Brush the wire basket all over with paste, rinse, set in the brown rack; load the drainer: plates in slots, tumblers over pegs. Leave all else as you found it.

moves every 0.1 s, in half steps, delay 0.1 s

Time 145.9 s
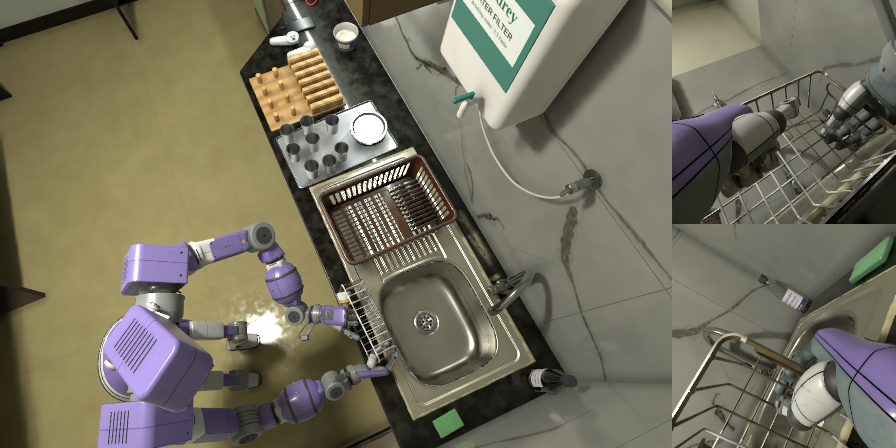C570 R532841273545493589589509455000t514544620i521560624m504551624r487563620e419836215 L510847292585553500448584516000t567406579i522461560m505463553r488464549e426809357

L513502523524506529500
L511498527524508527500
L502498530517506520500
L496498531507502511500
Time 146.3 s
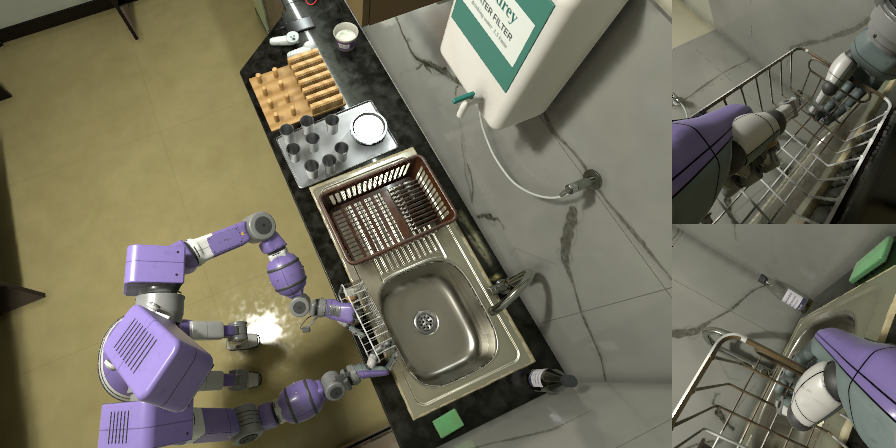C570 R532841273545493589589509455000t514544620i521560624m504551624r487563620e419836215 L512848297574567507434568532000t567406579i522461560m505463553r488464549e427800363

L493500525503500506500
L495500523
L496498519
hold
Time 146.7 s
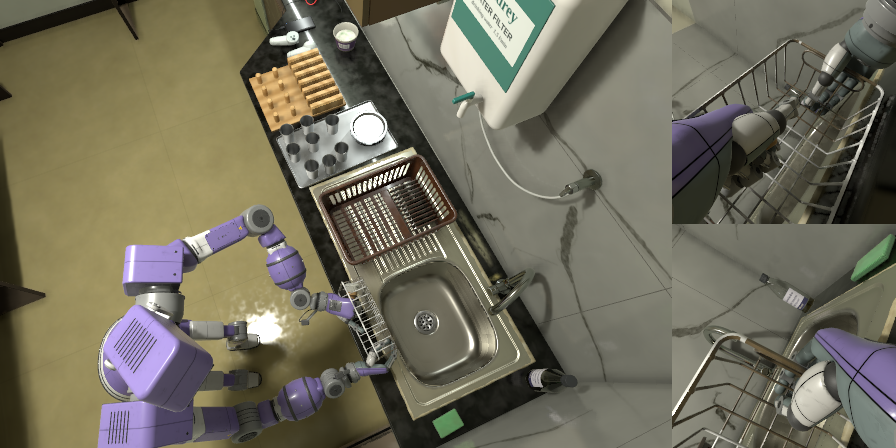C570 R531841275546493589589509455000t515544620i521560624m504551624r487563620e419836217 L511848301570570509432564535000t568406579i522461560m505462553r488464549e426798365

L499498512
hold
hold
L501504508485498496500
L500510504475498495500
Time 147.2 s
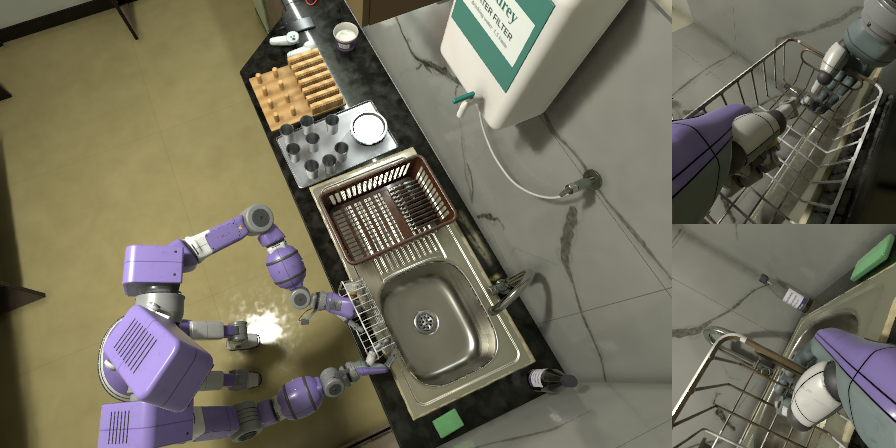C570 R531841275546493588589509454000t514544620i521560624m504551624r487562620e419837217 L511848301570570509431564535000t568406579i522461560m505462553r488464549e425799365

L498518500467498496500
L496528499459498495500e483534496
L498536498455498493500
L498538498453498494500
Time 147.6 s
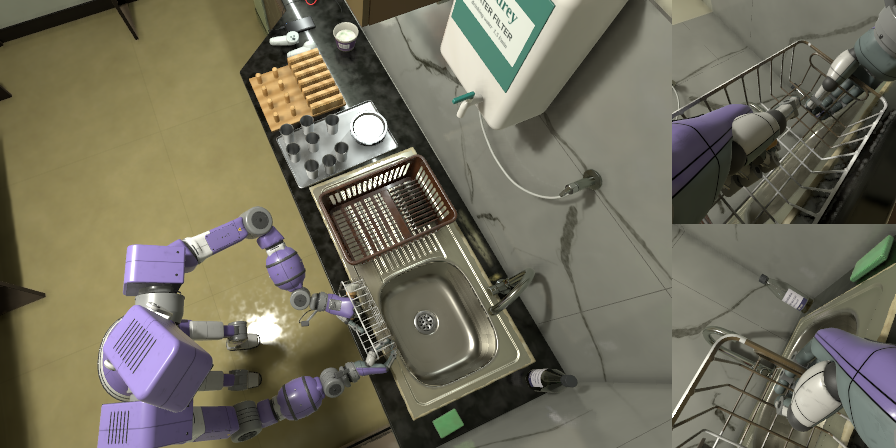C570 R531841275547494588588509454000t514544620i521560624m504551624r487563620e419837217 L511852298572570495432571520000t568406579i522461560m505462553r488463549e423805363

L498536498455500495500
L499530494459500495500
L505514489479500495500
L508502485500502498500
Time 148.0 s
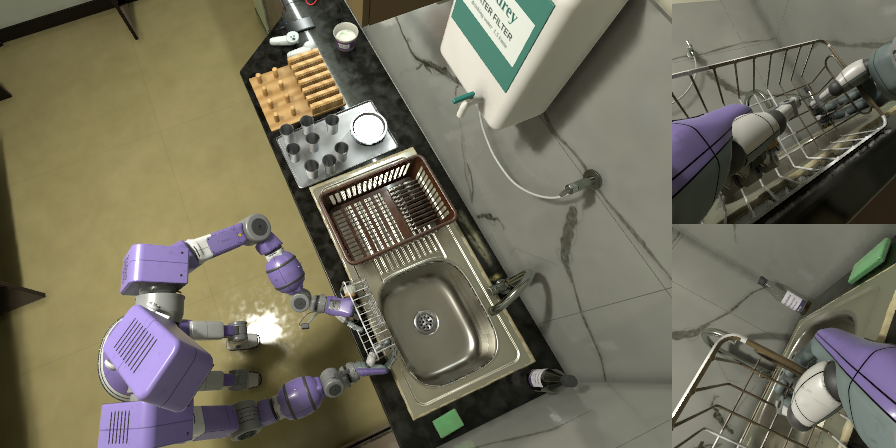C570 R531841274548493588588509453000t515544620i521560624m504551624r487563620e418837218 L511858294573565478433575500000t568406579i522461560m505462553r488464549e421812359

L509482493516502500500
L505472505528502501500
L502468514534502502500
L502470516537500504500e518458514
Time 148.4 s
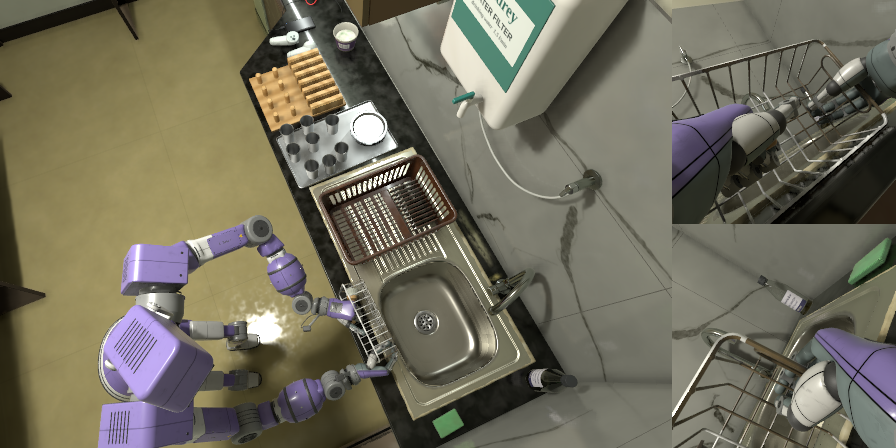C570 R532842273546493589589509455000t515544620i521560624m504551624r487563620e419836215 L512854295573568488433574512000t568406579i522461560m505462553r488464549e423807361

L502470514539500503500e519454510
L500472516537500504500
R500500498500498500500t502512497r501495498 L495480523525500503500
L492492529510500501500
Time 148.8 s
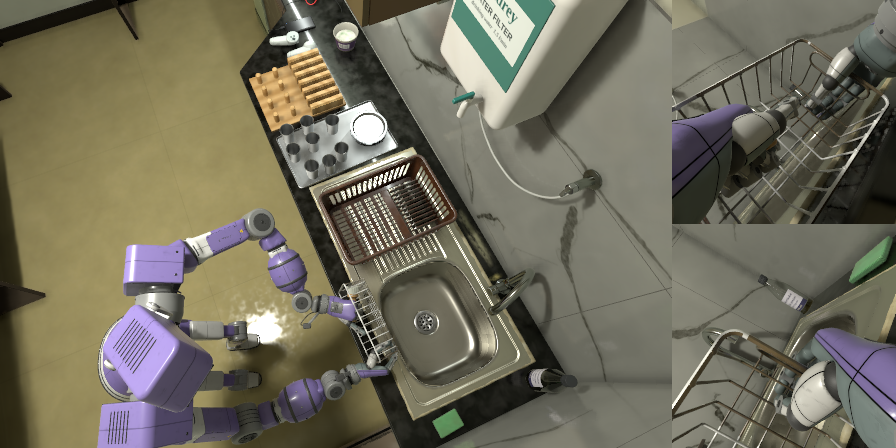C570 R532841273546493589589509455000t516544620i521560624m504551624r487562620e419836216 L512848298571570506432566531000t568406579i522461560m505462553r488464549e426799363

L493504523494500499500
L496514513480498498500
R504504483 L497524504468498498500
L496528499459500495500
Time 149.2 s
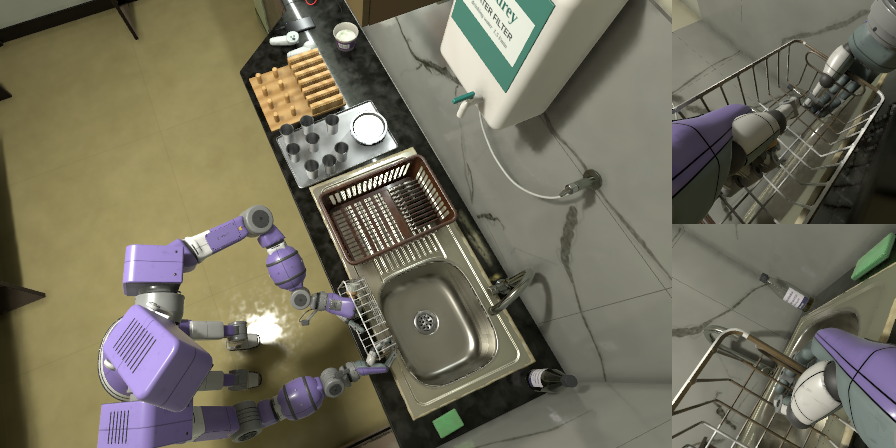C570 R531841275546493589589509455000t515544621i521561624m504551625r487563620e419836217 L511850299571570503432568528000t568406579i522461560m505462553r488464550e424802364

L496530499455500495500
L496532499455500495500
L498536498457498495500e484538488
L500532496461500497500
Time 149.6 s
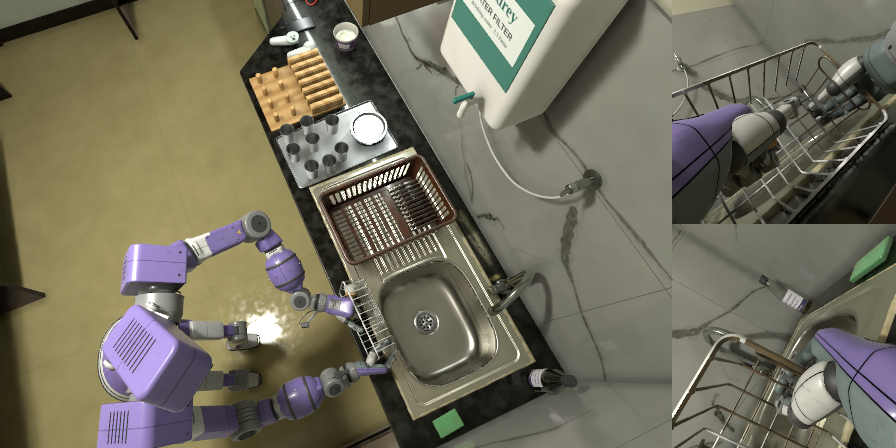C570 R531841274547494588588509453000t514545621i521561624m504552625r487563620e418837218 L511856296573567484433574508000t568406579i522461560m505462553r488464549e421810361

L505514489479502496500
L508500487500502498500
L507484493518502500500
L504472503531502502500
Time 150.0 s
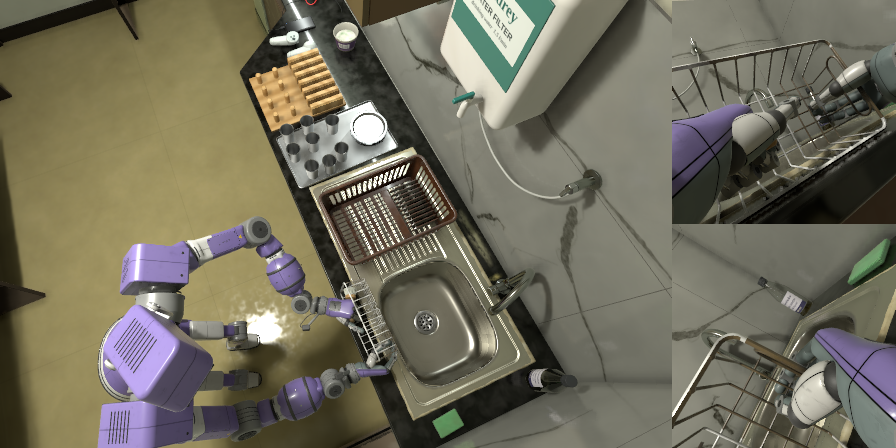C570 R532841273547493588588509454000t514545621i521561624m504552625r487564620e419836216 L512857294573565480434575503000t568406579i522461560m505462552r488464549e422811359

L499470512535502504500
L500470516537500504500
L502472516537500504500
L502470516537500504500
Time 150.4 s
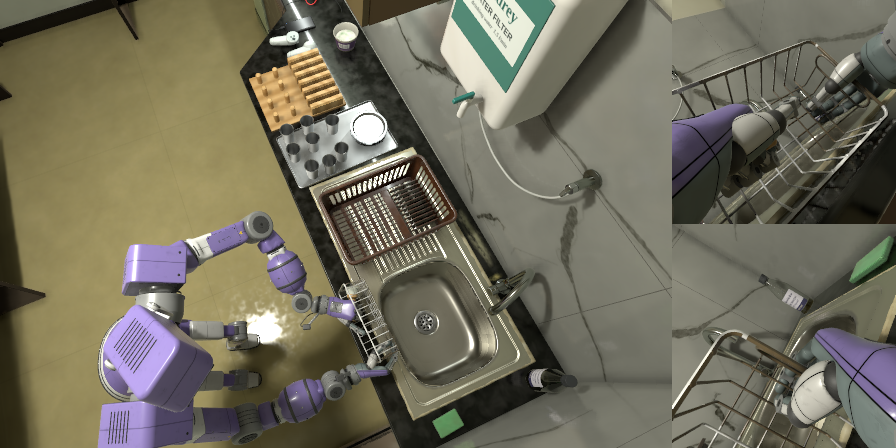C570 R532841273545493589589509455000t516545621i521561624m504552625r487563620e419836215 L512851297572570498433570523000t568406579i522461560m505462553r488464549e425803362

L495480523525500503500e506466515
L489492528
L493504523492500499500
Rt499510496 L496516513477500497500
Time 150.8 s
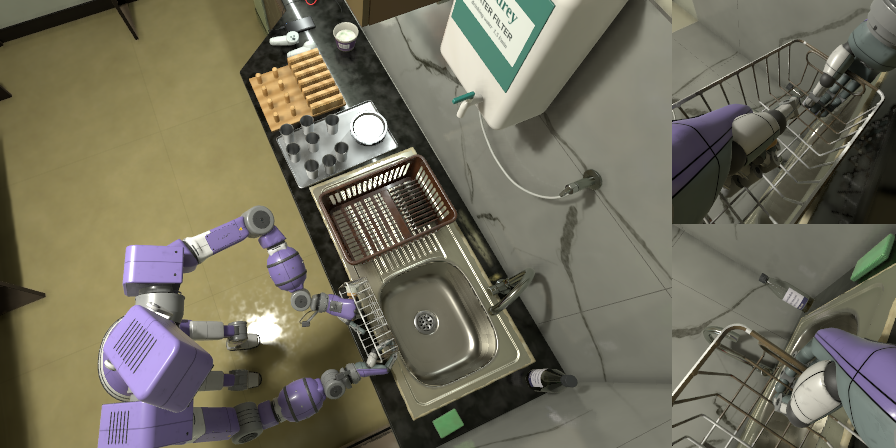C570 R531841275545493589589509455000t517545621i520562624m504552625r487562620e419836217 L511848300571570508432565533000t568406579i522461560m505462553r488464550e425799364

L498524502467500496500
L498526500463498496500
L497518504473498497500
L497508508486500498500
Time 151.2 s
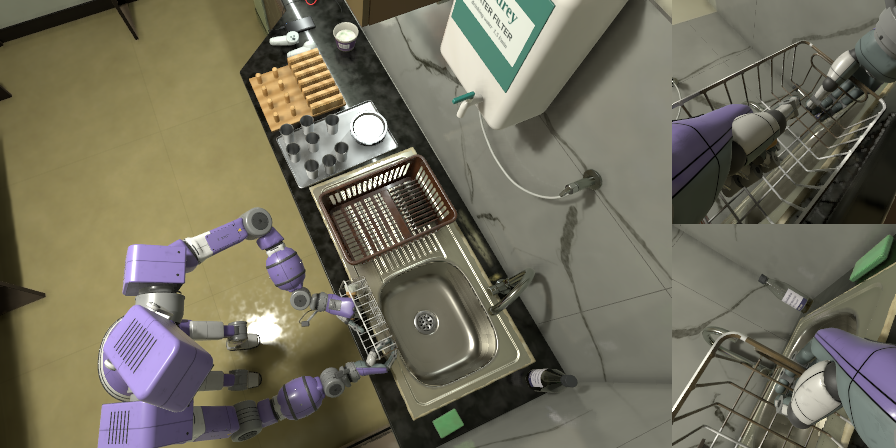C570 R531841275547493588588509454000t514545621i521561624m504552625r487563620e419837218 L511852298572569494433571519000t568406579i522461560m505462553r488464549e423805363

hold
hold
L501516506480500498500
L500528500463500496500
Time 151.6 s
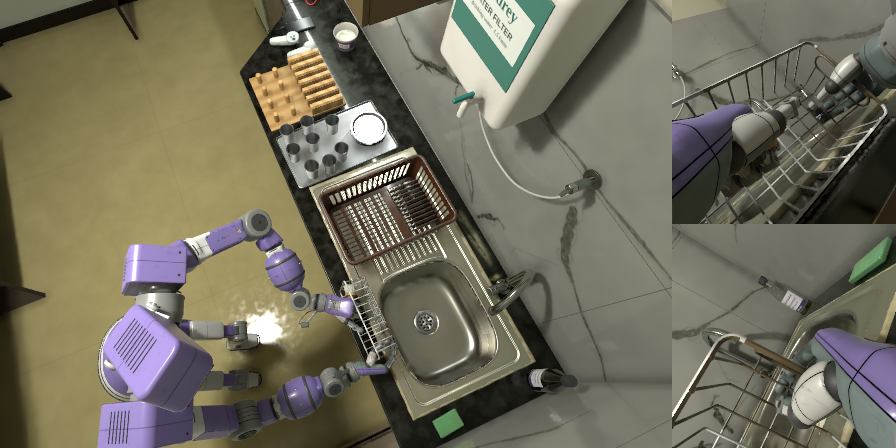C570 R531841274547494588588509453000t514545620i521561624m504552625r487563620e418837218 L511853297572569493433572517000t568406579i522461560m505462553r488464549e422807363

L498536496457502497500
L499530494463502496500
L505514489482502498500e502512486
L508500487502500500500
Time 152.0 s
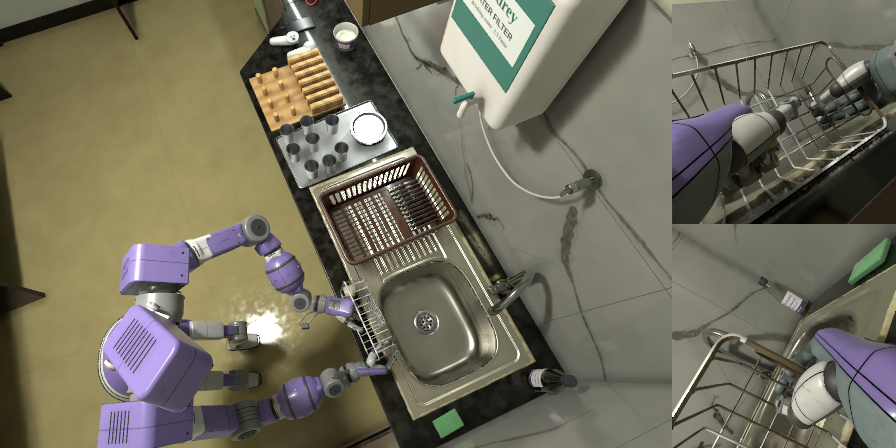C570 R532841274548493588588509453000t514545620i521561624m504552625r487564620e418837218 L511858294573564478434575500000t568406579i522461560m505462552r488464549e421812359

L507482495518502500500
Rt503511495r501494498 L503472506531502502500
L502468514537502504500
L502470514539502503500
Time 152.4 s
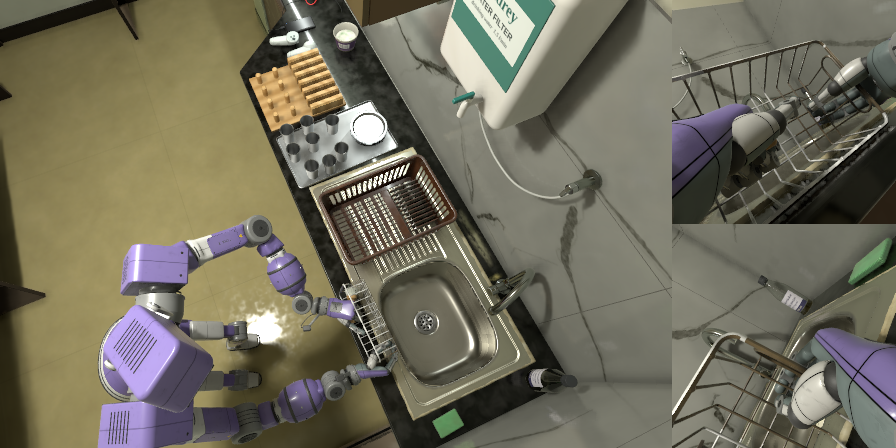C570 R532841273546493589589509455000t515545620i521561624m504552625r488563620e419836216 L512854295573568489433573513000t568406579i522461560m505462552r488464549e423807361

L500470514539500503500
L500472516535500504500
L495480525523500503500
L492492529
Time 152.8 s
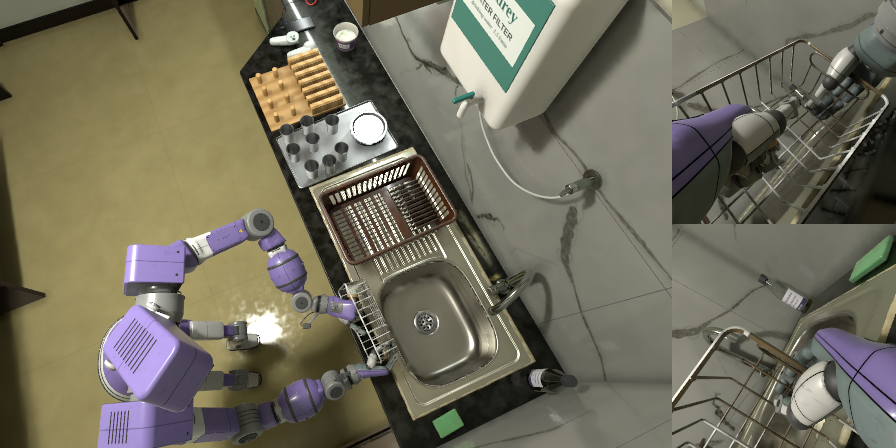C570 R532841273545493589589509455000t517545620i520561624m504551624r488562620e419836216 L512848298571570507432566532000t568406579i522461560m505462553r488464549e426800363

L493506521490500499500e488498516
L495516511475500497500
L496524502465500496500
L498530498459498495500
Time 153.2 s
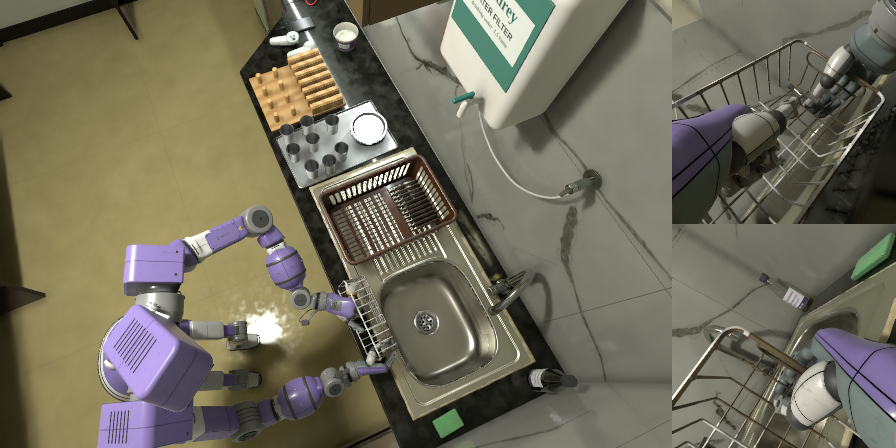C570 R531841275546493588589509455000t515544620i520560624m504551624r488562620e419836217 L511850299571570501432568527000t568406579i522461560m505462553r488464550e424803364

L498530498457498495500
L496532499457500495500
L496534497457500495500
L499530494463502496500
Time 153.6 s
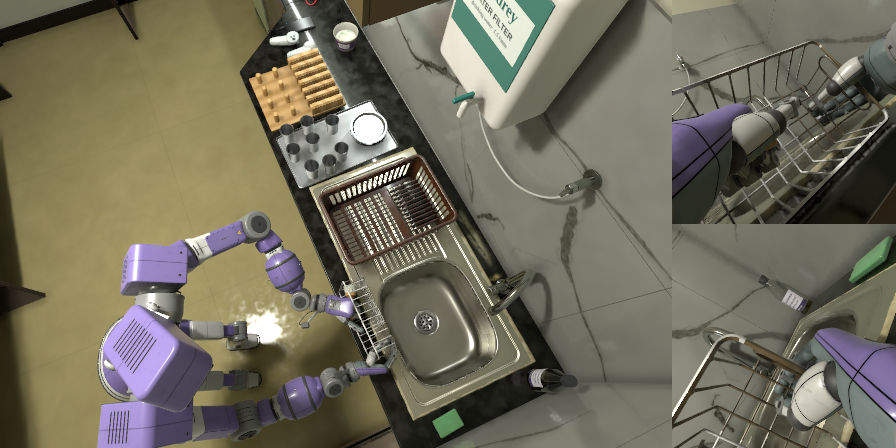C570 R531841274547494588588509453000t514544620i521560624m504551624r488563620e418837218 L511856296573567484434574507000t568406579i522461560m505462553r488464549e420811361

L505512489484502498500
L509500489504502500500
L508480497520502500500e516478502
L503472506531502502500e518464514
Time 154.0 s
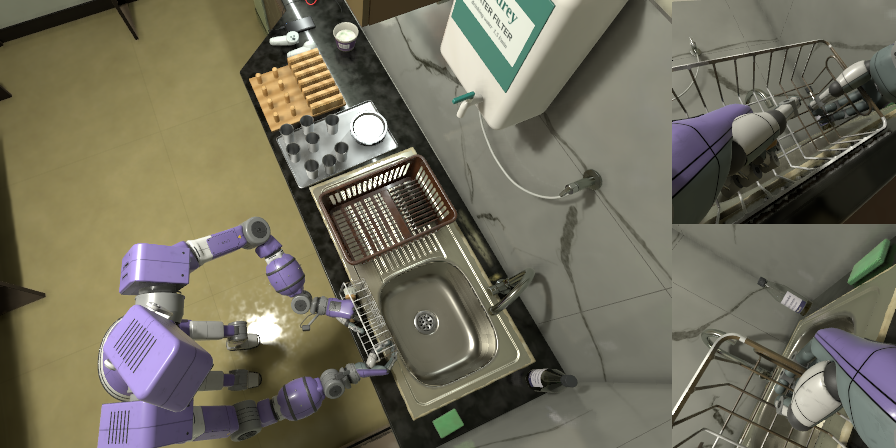C570 R532842273547493588588509454000t514544620i521560624m504551624r488563620e419836216 L512857294573565481434575504000t568406579i522461560m505462552r488464549e422811359

L501470512537502504500
L500470514539500503500
L500470516537500504500
L500474518533502504500
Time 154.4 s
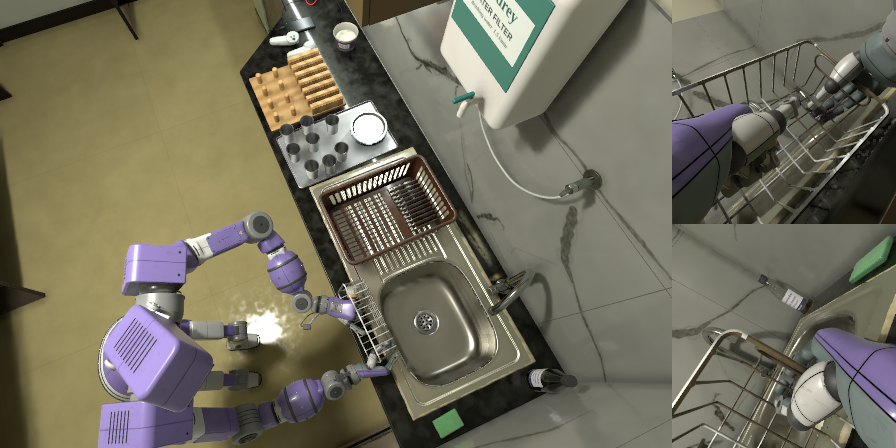C570 R532841273545493589589509455000t516544620i520560624m504551624r488562620e419836216 L512851297572569499433570524000t568406579i522461560m505462552r488464549e425803362

L497482525523500503500
Rt499511496r500495498 L492492529508500501500
L493506521488500499500
L495516509473498497500
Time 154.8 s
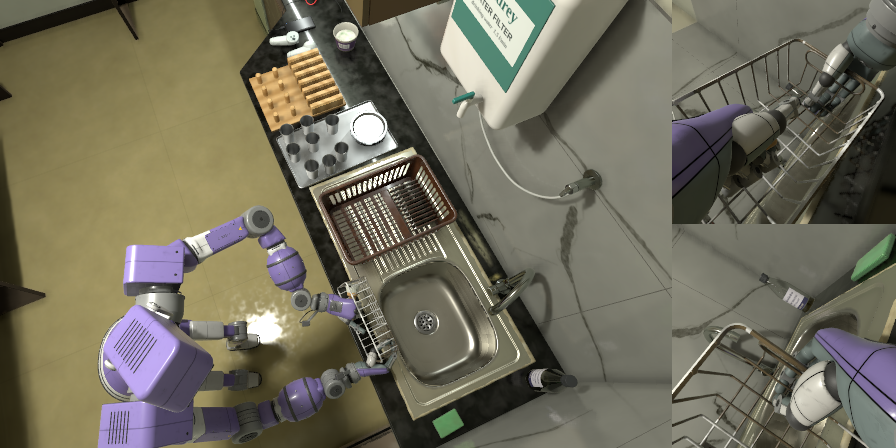C570 R531841275545493589589509455000t517544620i520560624m504550624r487561620e419836217 L511848300571570508432565534000t568406579i522461560m505462553r488464550e425800365

Rt502520490i500488495m501492496r501499501 L496524500463498496500
L498528498459500495500
L498532498457500495500e481536492
Rt505517492m501489494r500495498 L496532499457500495500e482534488
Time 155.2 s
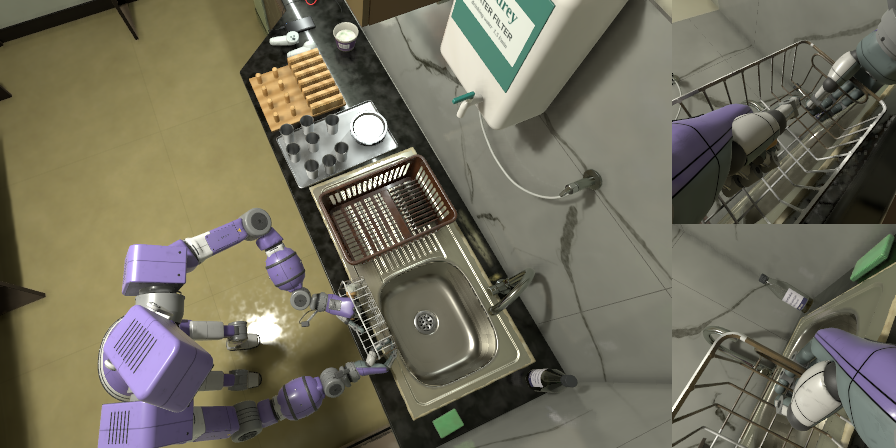C570 R531841275546493588589509454000t515546619i521561624m504552625r488564621e419837217 L511853297572569492433572517000t568406579i522461560m505462553r488464549e422808363

Ri499486495m501487493r500493498 L496532497459500495500e482536488
Rt504513495 L496530499463500496500
L496520500476500499500
L499512506
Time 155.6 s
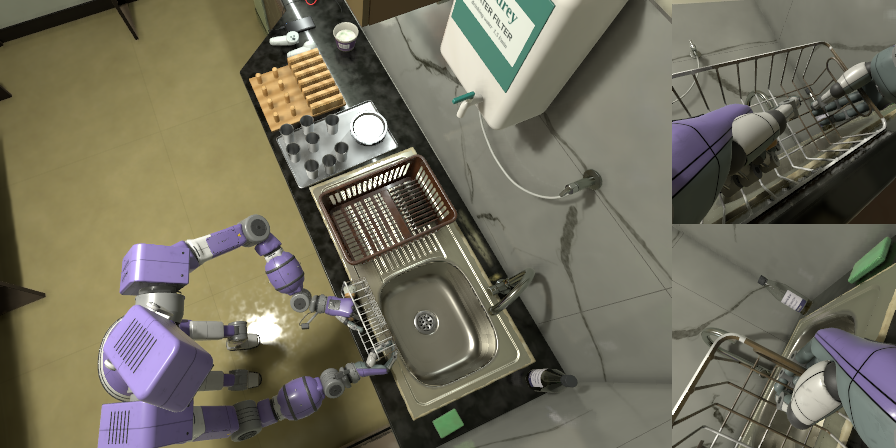C570 R531842274547493588588509454000t517548618i522562624m508554626r487562621e419837217 L511857295573564477434575499000t568406579i522461560m505462552r488463549e420813360

L497510508
hold
Rt502512495r501494498 L497508506
L494504497492500497500
L486496486490500497500
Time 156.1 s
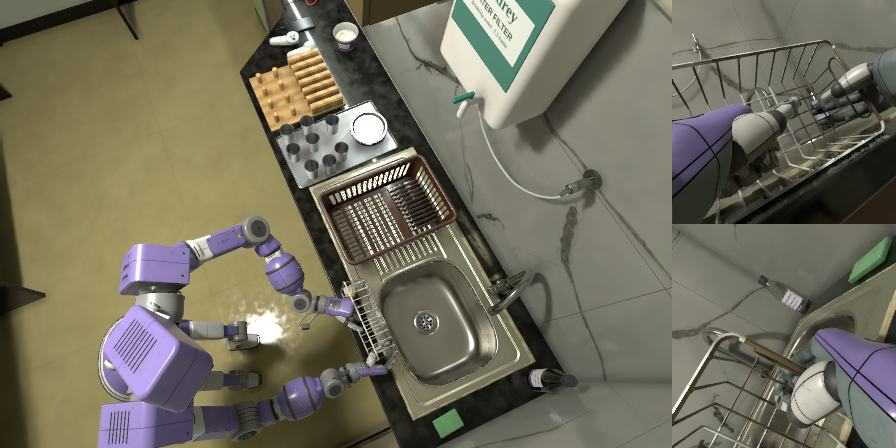C570 R531842274547493588588509454000t517548619i522562624m508554626r487562621e419837217 L511858294573564476434575499000t568406579i522461560m505462552r488463549e420813360

L462480470483498496500
Rt503512495m497485491r501493498 L441464463477496497500
R502494498t501515492m497488493r501496499 L433444478473494497500
R503488496 L440428503473492497500e474492533
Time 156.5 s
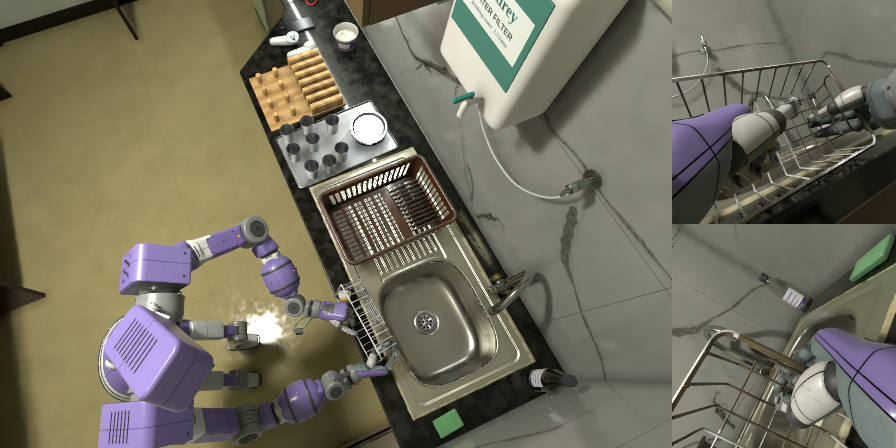C570 R531842273544494589589509456000t518548619i522563625m507553626r487559621e420836214 L503852288574561471434575490000t568406579i522461560m505462553r488464549e416815362

R498472500500502498500m498489494r500497499 L452420516469492498500e476484535
R496454497501504494500 L462422519466490498500e478486531
R489442489502506482500 L468426516464490498500
R484442484501510472500t504514493r501495498 L472428516464490498500
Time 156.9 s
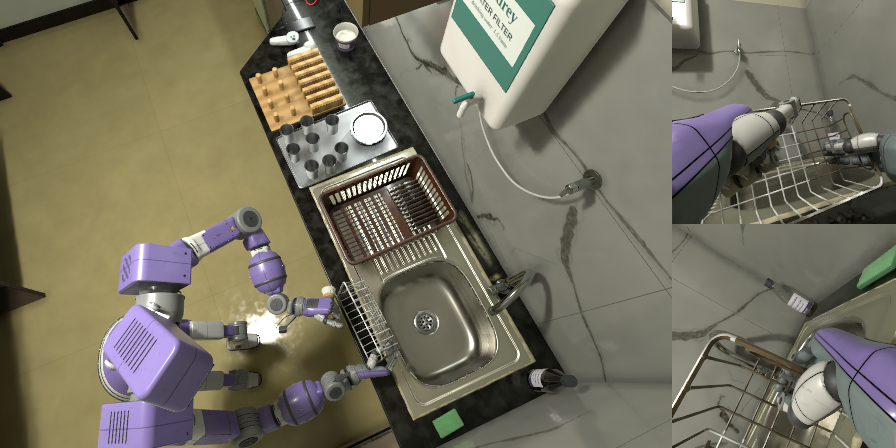C570 R531834272546492588589505454000t515548619i521563625m504553625r487560621e418837213 L493835291577553463436570468000t568406579i522461560m505462552r488464549e411811370

R482444482500512466500 L478432515464490498500
R480450482500514464500 L482434516464490498500
R478458485498512464500 L488438514464490498500
R478464487498512464500 L491440511464490500500
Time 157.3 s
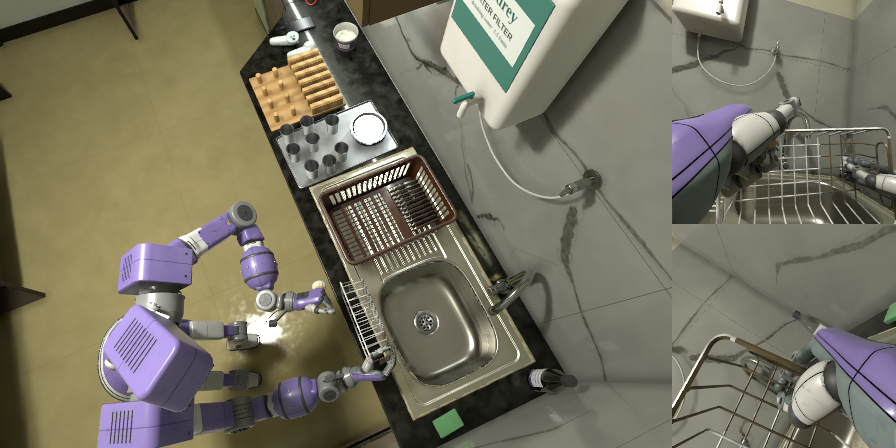C570 R527822268550481584583482447000t515548619i521563625m504553625r487560621e411841226 L488820295580541456440559446000t568406579i522461560m505462552r488464549e408811372

R478464489496510464500e490500537 L495442509464490500500
R477464491496510464500e498498514 L501442510464492498500
R477466491493508463500e504498501 L507446509464492498500
R477470495493508463500e510496497 L511450507464490498500
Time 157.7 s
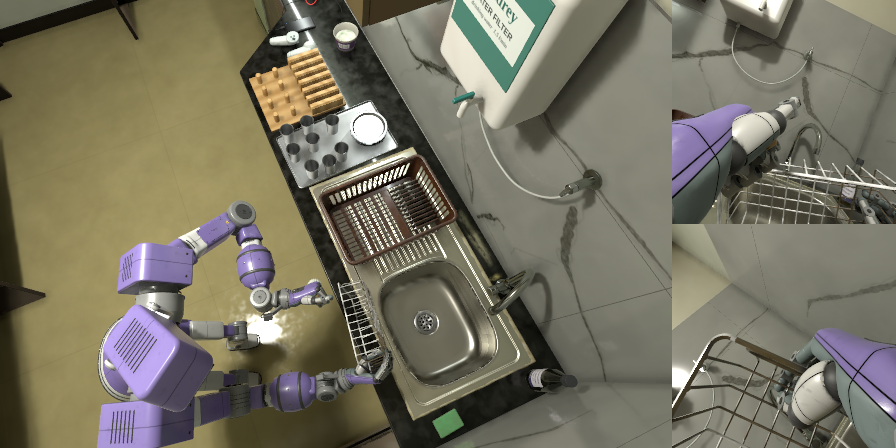C570 R522814266550471582570458442000t515548619i521563625m504553625r487560621e410841231 L488807297583528452444541428000t568406579i522461560m505462552r488464549e409811371

R478472499492506465500e513496488 L515454506464492500500
R476472499490504465500e516494480 L519454508464492500500
R474476501488504465500e517494478 L525458507464492500500
R474476503485504464500 L531462508464492498500
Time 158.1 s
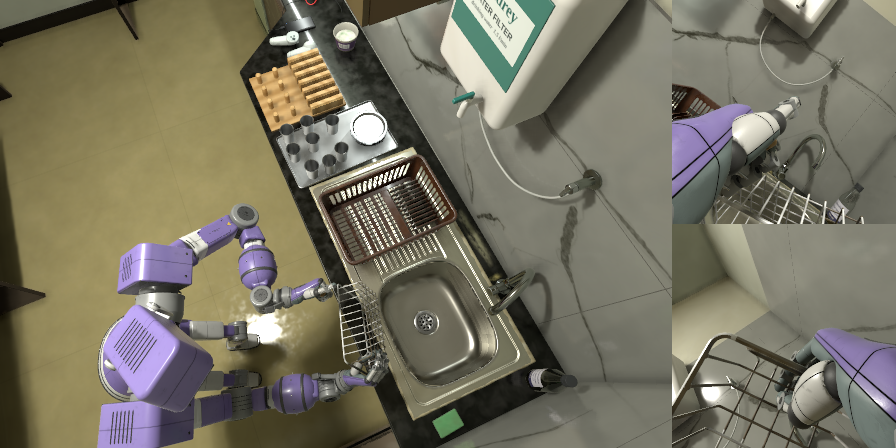C570 R516808265545465582553436444000t515548619i521563625m504553625r487560621e413840227 L492796299586515451449519416000t568406579i522461560m505462552r488464549e413812367

R477480507485502464500 L535468508464494498500e522500481
R477480511484500466500 L539470509464496498500
R477484513482500468500 L543474509464496498500
R477486513482498466500 L547478508462498499500
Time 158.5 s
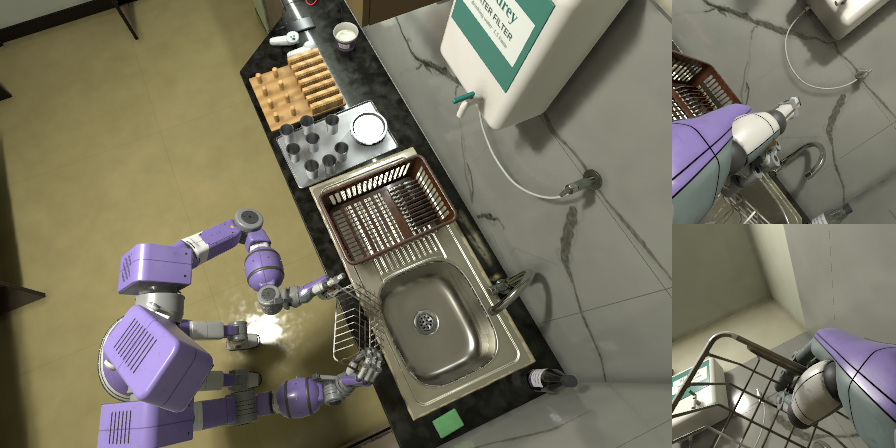C570 R511804267537465586533418453000t515548619i521563625m504553625r487560621e417838225 L500789300588501452452495412000t568406579i522461560m505462552r488464549e417812363

R480486515480498468500 L552482512462498499500
R480490519478496470500 L556486513464500498500
R481498523476494471500 L558490513464502498500
R485506522476494473500 L560492513466502498500e506536451
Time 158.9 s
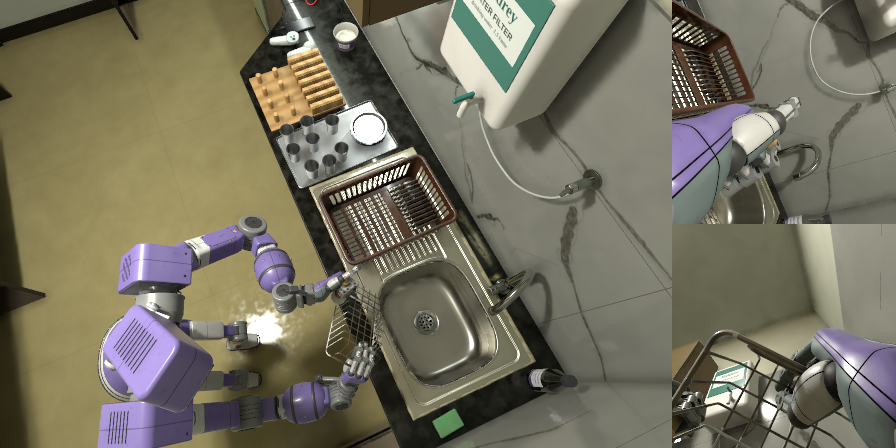C570 R506802271528472592513406467000t516548619i521563625m504552625r487559621e423834221 L512784303588486455453471417000t568406579i522461560m505462552r488464549e421814358

R488508520481496478500 L550496512472500499500e498552436
R492506513486496484500 L533502510480500498500e495546440
R495502507491498491500 L517500506490500499500e496526464
hold
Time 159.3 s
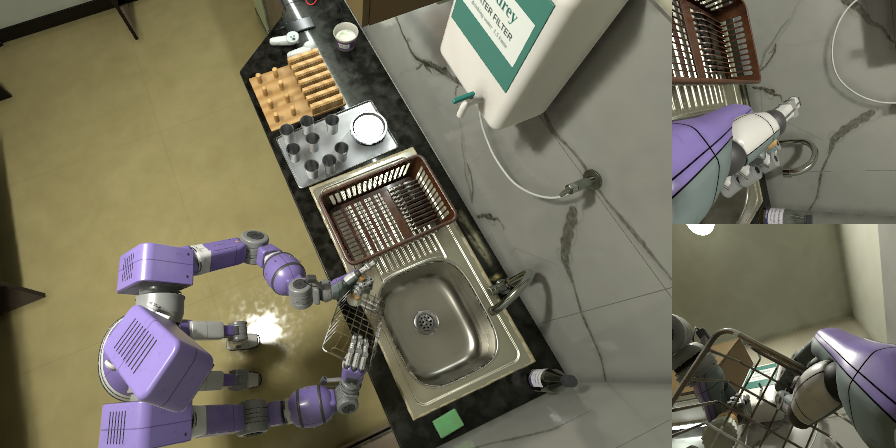C570 R504804275521481596499402481000t516548619i521563625m504552625r487559621e426832219 L521783305587477457452456424000t568406579i522461560m505462552r488464549e420822347

hold
hold
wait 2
R498498500
hold
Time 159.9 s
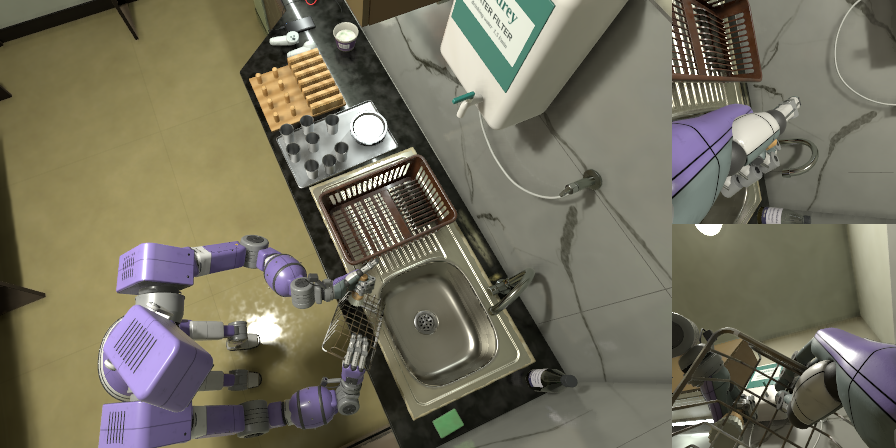C570 R503804275521482596499402482000t516548619i521563625m504552625r487559621e426832219 L521783305588477458452456424000t568406579i522461560m505462552r488464549e420823346

hold
hold
R500504500499498492500 L500502500
R500510500498494486500 L498508496
R500518500498490484500 L494534485500498498500
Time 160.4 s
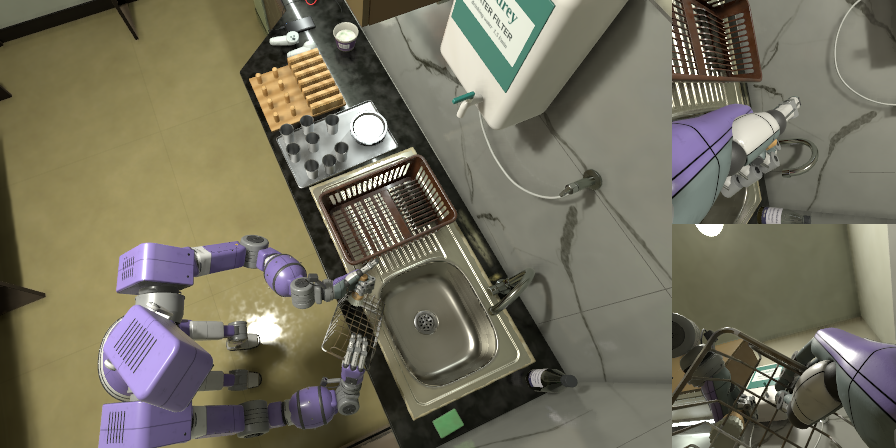C570 R503804275519482596496402482000t516548619i521563625m504552625r487559621e429830219 L521784305588477458452456424000t568406579i522461560m505462552r488464549e420823346

R500520500496490482500 L490558471
R500518500499494488500 L490566465
R500512500499496494500t502513494i499483494m501491496r500496498 L490556467498502500500
R498506502 L493540477
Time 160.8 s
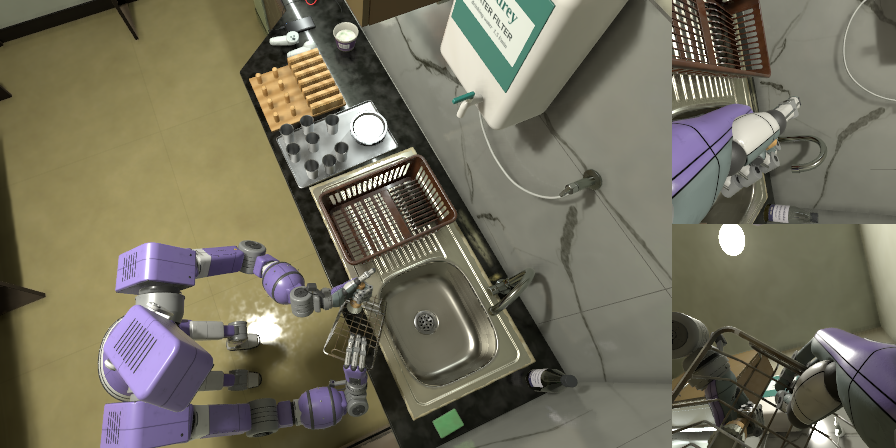C570 R503809275512482598487402483000t516548619i521563625m504552625r487559621e435824221 L520795299588476458452456424000t568406579i522461560m505462552r488464549e415829341

L496520486
L497516490500500502500
hold
L499512492
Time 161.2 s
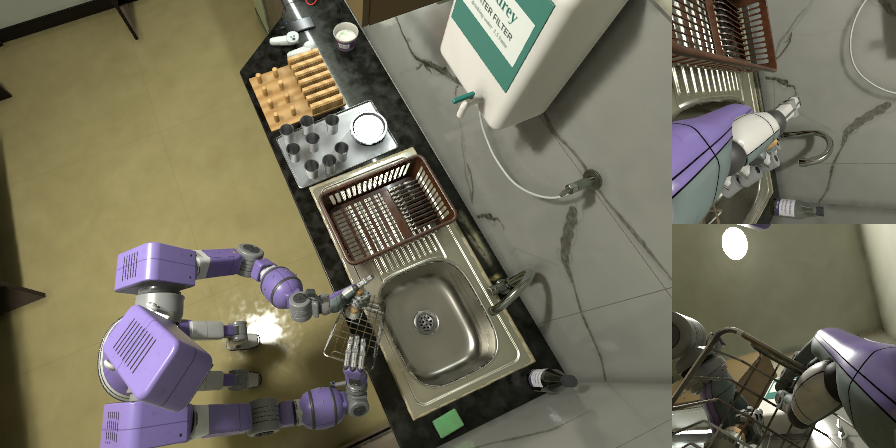C570 R502809274511482598486402483000t516548619i520563625m504553626r486559621e436823221 L519798297587477457451456425000t568406579i522461560m506462552r488464549e414830341

hold
hold
L491508493498498496500
Rt501512494i500484493 L485506494
